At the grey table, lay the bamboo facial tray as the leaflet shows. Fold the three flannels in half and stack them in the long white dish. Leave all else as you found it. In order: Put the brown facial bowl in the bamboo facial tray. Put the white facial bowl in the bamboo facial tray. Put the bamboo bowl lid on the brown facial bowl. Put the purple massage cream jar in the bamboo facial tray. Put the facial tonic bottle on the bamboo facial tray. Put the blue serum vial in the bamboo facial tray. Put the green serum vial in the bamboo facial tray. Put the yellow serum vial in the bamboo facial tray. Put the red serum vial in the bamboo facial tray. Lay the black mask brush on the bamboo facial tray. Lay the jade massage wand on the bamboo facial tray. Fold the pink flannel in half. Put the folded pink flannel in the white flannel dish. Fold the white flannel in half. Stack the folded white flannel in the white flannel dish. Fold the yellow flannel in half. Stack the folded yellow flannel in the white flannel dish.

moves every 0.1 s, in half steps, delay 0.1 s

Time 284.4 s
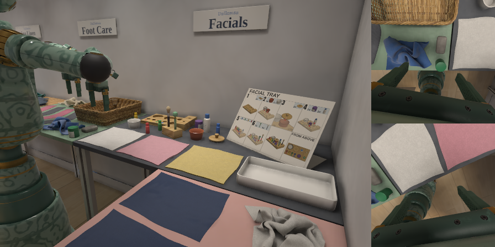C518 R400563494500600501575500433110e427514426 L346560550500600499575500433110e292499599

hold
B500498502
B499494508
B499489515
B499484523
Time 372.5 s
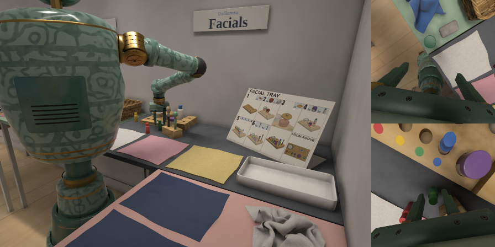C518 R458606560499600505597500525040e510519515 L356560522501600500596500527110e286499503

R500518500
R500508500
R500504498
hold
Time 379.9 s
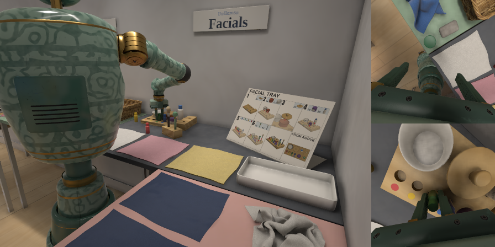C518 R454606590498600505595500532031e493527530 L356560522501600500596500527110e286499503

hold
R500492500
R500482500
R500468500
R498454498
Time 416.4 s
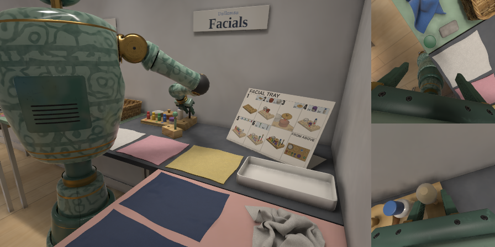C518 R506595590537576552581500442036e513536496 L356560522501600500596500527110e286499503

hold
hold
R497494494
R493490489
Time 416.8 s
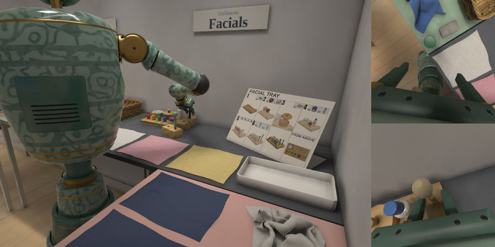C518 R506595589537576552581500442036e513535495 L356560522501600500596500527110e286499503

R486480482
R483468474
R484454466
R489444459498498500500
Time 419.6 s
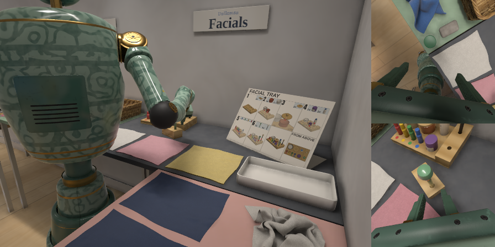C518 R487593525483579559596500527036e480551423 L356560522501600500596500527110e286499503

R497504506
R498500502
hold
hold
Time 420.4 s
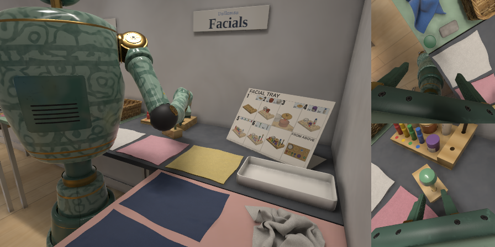C518 R485595528483579559596500527036e480554426 L356560522501600500596500527110e286499503

R497508523
R495508527
R495508523
R496504519502500500500
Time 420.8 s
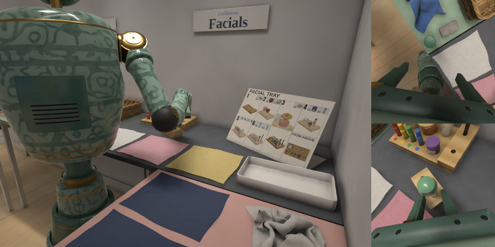C518 R484597533483579559596500527036e481557431 L356560522501600500596500527110e286499503

R497500512
R499500506
R498500502
hold
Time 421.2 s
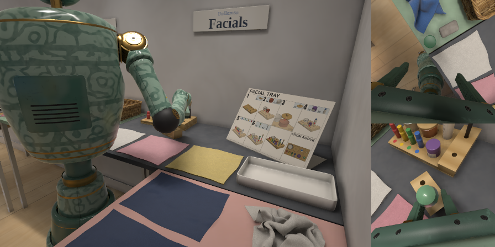C518 R484597536483578560596500527036e481558432 L356560522501600500596500527110e286499503

hold
R500500500500500500482
hold
hold
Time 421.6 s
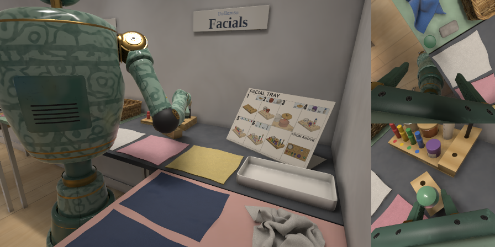C518 R484597536483578560596500527018e481558432 L356560522501600500596500527110e286499503

hold
R502498500500500500490
hold
R500500498
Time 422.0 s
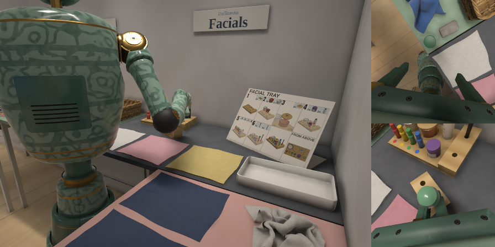C518 R484597536483578560596500527012e481558432 L356560522501600500596500527110e286499503

hold
R500498500500500500496
hold
R500500500
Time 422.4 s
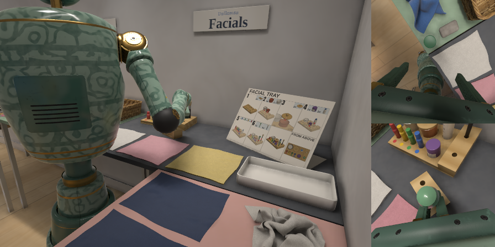C518 R484597536483578560596500527012e481558432 L356560522501600500596500527110e286499503

Re492506501
hold
hold
hold
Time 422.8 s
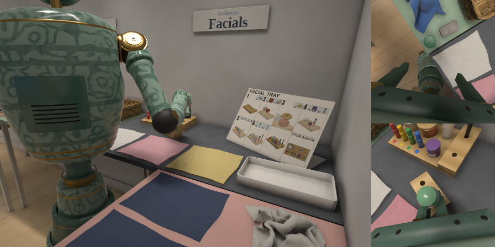C518 R484597536483578560596500527012e480559433 L356560522501600500596500527110e286499503

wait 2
R500496500
R500494500
R500492498
R500488498
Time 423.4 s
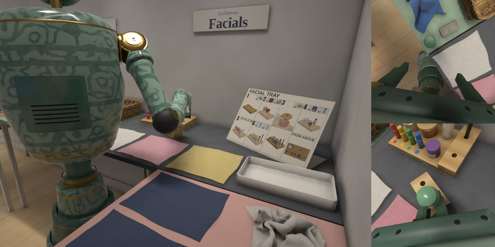C518 R484596536483578560596500527012e481558432 L356560522501600500596500527110e286499503

R498484500
R498480500
R500476498
R500474498
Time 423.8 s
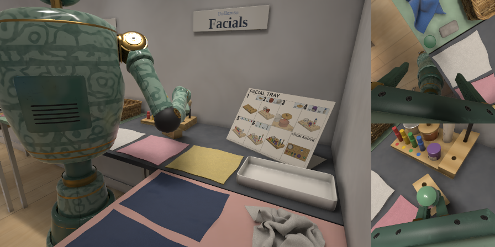C518 R484592536483578560596500527012e483557432 L356560522501600500596500527110e286499503

R500474500
R500472500
R500474500
R500476500
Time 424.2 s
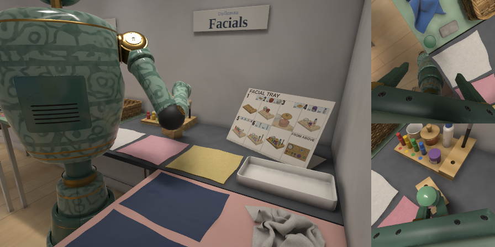C518 R484586536483578560596500527012e487554432 L356560522501600500596500527110e286499503

R500476500e508496503
R500480500
R500486504
R501490510
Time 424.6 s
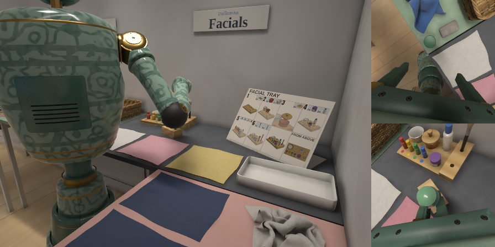C518 R484582536483578560596500527012e489553433 L356560522501600500596500527110e286499503

R507492521500502500500
R510492531500504498500
R513494539500504498500
R513494545500504500500
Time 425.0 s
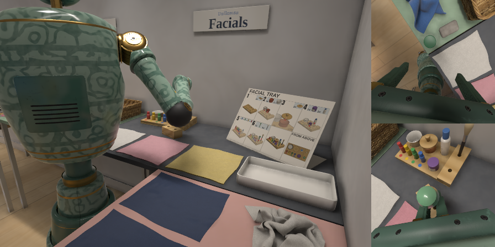C518 R485581542485579560597500525012e492554438 L356560522501600500596500527110e286499503

R514494549500504500500
R514496549e518510550
R514498547500504500500
R514500547
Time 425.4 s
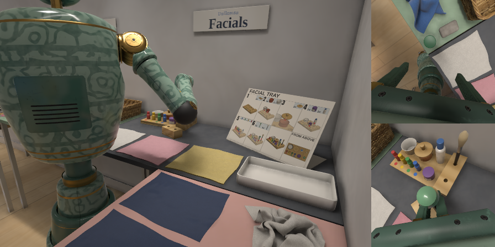C518 R489580554486579560597500523012e498556451 L356560522501600500596500527110e286499503

R514500547500504498500
R514502547500504498500
R514502547502504500500
R515504544502504500500
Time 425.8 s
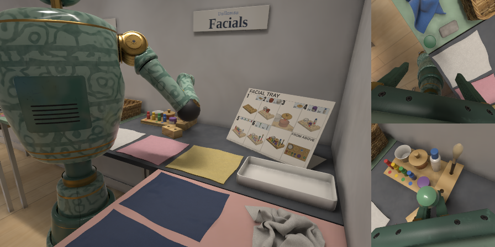C518 R491581563488579560598500520012e501556460 L356560522501600500596500527110e286499503

R513508539
R510510531500502500500e496508531
R506510519
R503508510
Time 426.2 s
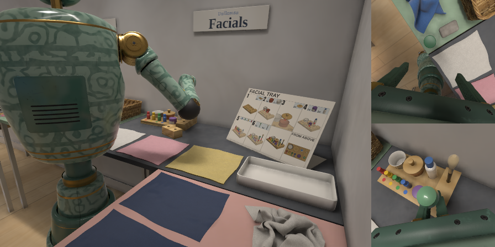C518 R494584572489579560598500519012e501557469 L356560522501600500596500527110e286499503

R500504502
hold
hold
hold
R502502500
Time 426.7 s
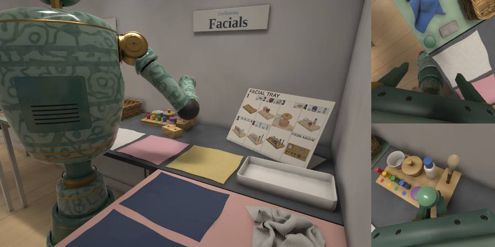C518 R494584572489579560598500518012e500557469 L356560522501600500596500527110e286499503

R502506498
R504508498
R504510498
R504510498
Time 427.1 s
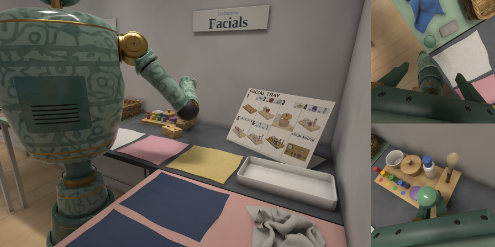C518 R495586572489579560598500519012e500558468 L356560522501600500596500527110e286499503

R502508498
R500506498
R500506500
R500506500
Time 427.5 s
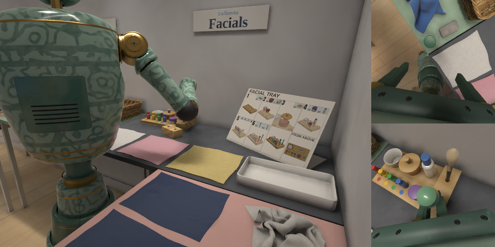C518 R495588572489579560598500519012e499558468 L356560522501600500596500527110e286499503

R500504500
R500504500
R500508498
R500510498
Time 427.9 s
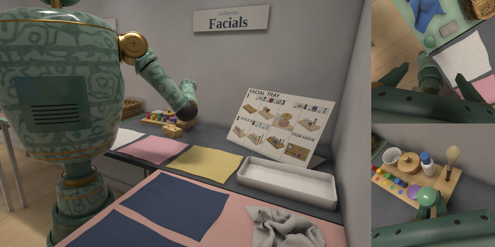C518 R495590572489579560598500519012e499559468 L356560522501600500596500527110e286499503

R500510500
R500508500
R500510498
R500510498
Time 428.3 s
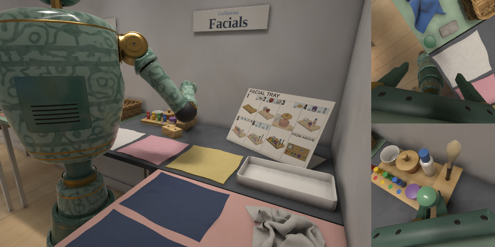C518 R495592572489579560598500519012e498559468 L356560522501600500596500527110e286499503

R500510500
R500510500
R502510498
R502508498
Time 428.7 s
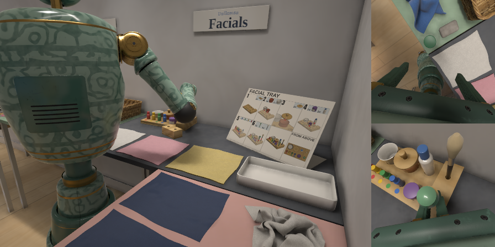C518 R495595572489579560598500519012e497560467 L356560522501600500596500527110e286499503

R500508500
R500510500
R500508500
hold
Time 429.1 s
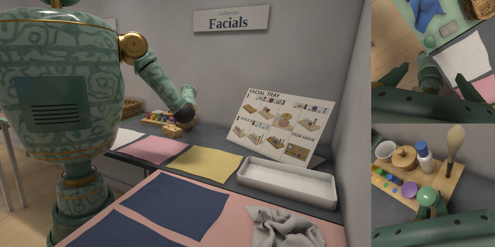C518 R495597572489579560598500519012e496561467 L356560522501600500596500527110e286499503

R500502498
hold
R500502500
R500502500
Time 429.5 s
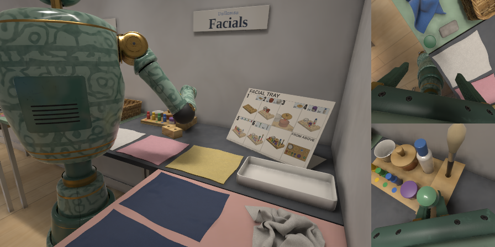C518 R495597572489579560598500519012e496561467 L356560522501600500596500527110e286499503

R500504500
R500500500
hold
hold
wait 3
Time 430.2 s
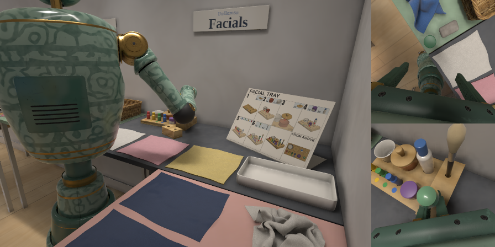C518 R495597572489579560598500519012e496561467 L356560522501600500596500527110e286499503

R500500500500500500528
hold
hold
hold
hold
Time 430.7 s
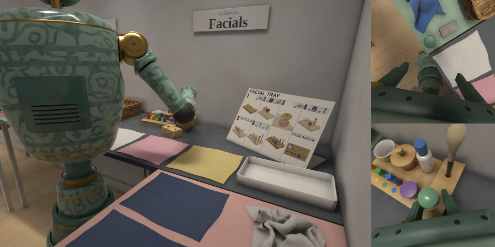C518 R495598572489579560598500519040e496561467 L356560522501600500596500527110e286499503

hold
R501496492 L502502500500502500500
R502494484 L504504502500504500500
R504488469 L508506503500510500500
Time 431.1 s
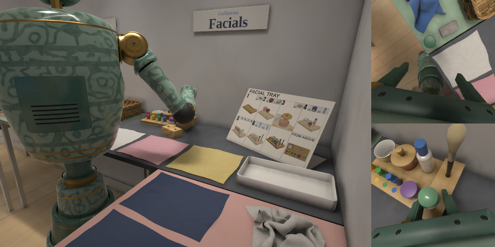C518 R495597571489579560598500519040e496560466 L357560522501600499596500526110e286500503

R507484455 L513512505500516500496
R506478445 L517516506500524500500
R503472439 L519520508500530500495
R497472444498496498500 L519520508502532500500
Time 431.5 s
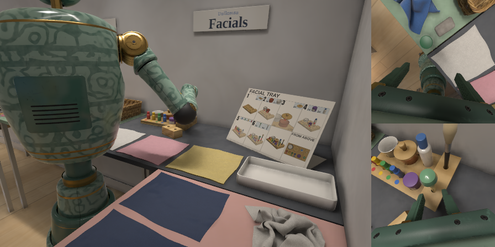C518 R497593561489579561598499518040e497557454 L360563523500600499599500512101e289504505

R494474450498488496500 L519518506502532500495
R487476457495480493500e513476470 L517518506500532500500
R484480464493474491500 L517516506500532500496
R480484470493470489500 L515514506500530500500
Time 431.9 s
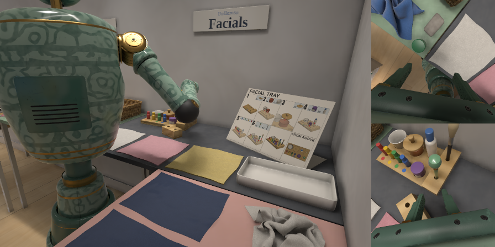C518 R495587550487581557596496529040e500552447 L364567525500600499599500487092e293509507

R477486473493468489500 L515514506500528500495e515524504
R475486477491468489500 L513514507502526500500e512526503
R472488481491470489500 L511512505502526500496e510522501
R470492481493470489500 L511510505500526500500
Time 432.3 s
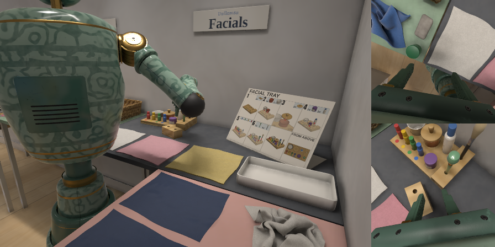C518 R490584544482586548585490551040e506545447 L367571526500600500594500465083e296514508

R470492483493470489503 L512512503500524500496
R468494486493470489500 L512512503500524500500
R464496486493470489500 L511510505500522500496
R462494488493470489500 L511510505500522500500
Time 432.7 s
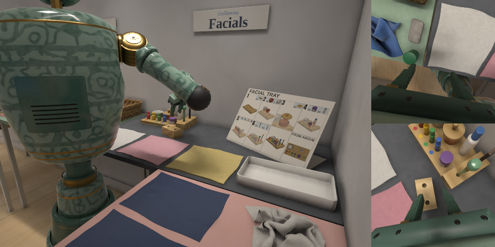C518 R483583541479590539570486570043e511540451 L369573527500600499585500448075e299517508

R463496490491472489503 L511510505500522500497
R459498491491470489500e523480544 L511510505502522500500
R457498493493470489500e520482548 L510510503502522500496
R455498495493470489500e523476556 L510510503500522500500
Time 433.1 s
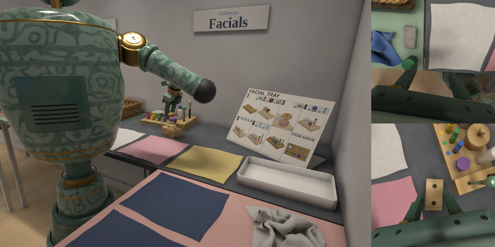C518 R474582539480594529551485585046e516535460 L372576528500600500575500434068e302520509

R453498496493470489505e522470568 L510510503500522500497
R451500496493470489500e519466576 L511512505500522500500
R447500498493470489500e514460587 L511512505500522500497
R446502500493472489500 L510510503500520500500
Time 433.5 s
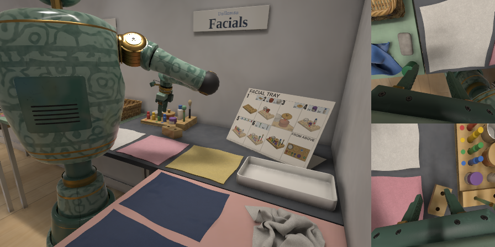C518 R463582539483597519529486595051e521527477 L374578529500600499563500422062e305523509

R448504500493472489503e503444606 L510510503500520500497
R456504501493476491500e490480582 L509510505500518500500
R460502503495482493500e476534549 L508508503500514500500
R458502503495482495500 L508506501502512500500
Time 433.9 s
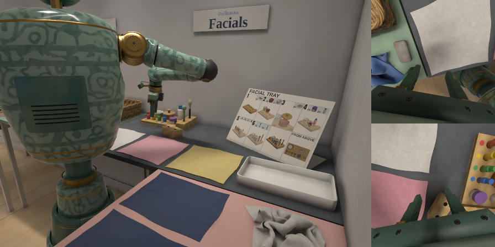C518 R452583539489599511508490599054e518524495 L376581530500600499551500414059e307526509

R448504506493478493500 L510508503502516500500
R435506510493474491500 L511512505500518500496
R423508515495474491500 L511514507500520500500
R421508515495474491500 L513512505500520498500
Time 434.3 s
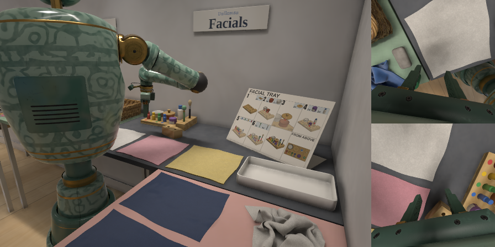C518 R439584540494600505490495599054e504540507 L379583531499600500539500408055e310528509

R429508514495478493500 L512510503500516498500
R445506513497484494500 L510508503500510500500
R463504508498490496500 L508506501500506500500
R476502505498494498500 L504504500500504500500
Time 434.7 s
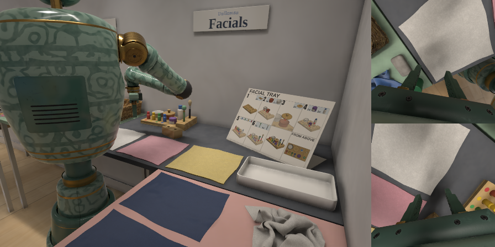C518 R424586544500600501475499597054e491546518 L381585532500600499529499404055e312530508

R488500501 L502502500
hold
hold
hold
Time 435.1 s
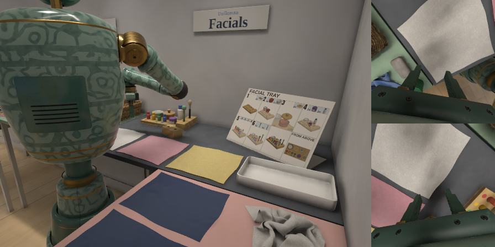C518 R422586544500600500473500596054e489546519 L382586532500600499528499404055e312530508

hold
B500500499
B499500492
B498501482
B497502471
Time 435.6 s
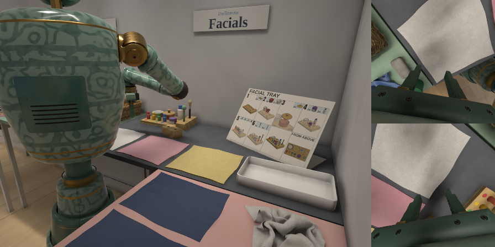C518 R424586543500600500475500597054e491546516 L383586532500600499526499404055e314530510

B496502461
B496503451
B495504442
B494504435
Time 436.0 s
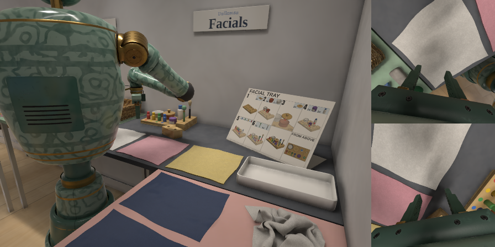C518 R436586536500600500488500599054e500546498 L394586531500600499513499401055e324530519

B493504431
B493505426
B493505424
B493504424
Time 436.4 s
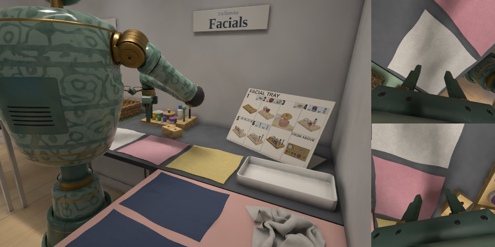C518 R455586521500600500510500600054e509546469 L412586525500600499491499400055e342530529

B493504425
B493505427
B494504433
B494504439
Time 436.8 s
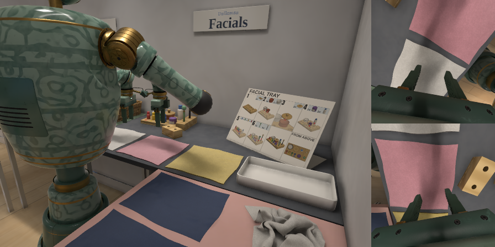C518 R470586502500600500532500595054e511546440 L429586515500600499469499405055e361530535

B495503447
B496502455
B497502466
B498502477
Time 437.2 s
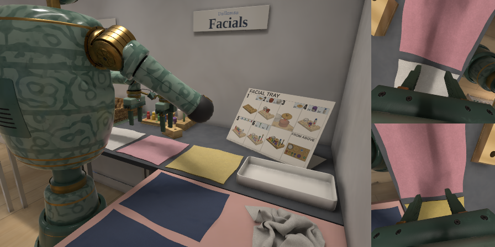C518 R477586487500600500546500589054e508546421 L439586506500600500455499411055e374530536

B498501487
hold
hold
hold
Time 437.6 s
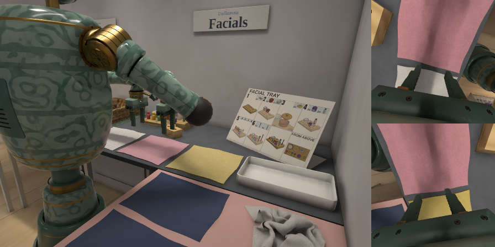C518 R478586483500600500549500587054e508546418 L441586504500600500452499413055e376530536

hold
hold
hold
R500504500 L500504500
